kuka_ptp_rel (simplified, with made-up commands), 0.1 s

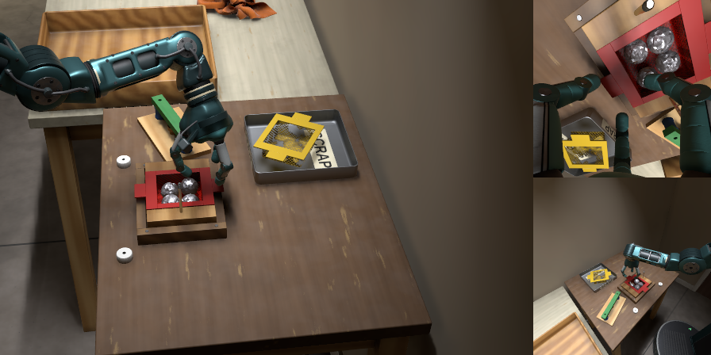R joints 12 40 53 -39 -87 -99, 576 -173 89, 0 0 -100, 5 100 0, 61, tips 0 -39 152, 33 19 153, -34 20 152. Torso joints 796. Base. Camera -142 -1124 1061, 52 56 -64, 75 -66 2

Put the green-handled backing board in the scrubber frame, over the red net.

PTP_REL {A1 -0.09, A2 -2.05, A3 6.83, A4 1.08, A5 -1.11, A6 -6.67}
GRIP(88.7)
SET_thumb({thumb_x 0.0, thumb_y -5.1, thumb_z 0.0})
SET_index({index_x 5.0, index_y 2.6, index_z 0.0})
SET_middle({middle_x -5.6, middle_y 3.3, middle_z 0.0})
